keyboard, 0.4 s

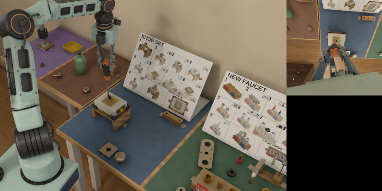R -147 859 1169, -1 100 -2, 94 0 -33, 31. Base. Camera 1963, 1 66 75, 100 -1 0

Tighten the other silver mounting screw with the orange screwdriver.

> a5 w2 i1 q51 j1 x31
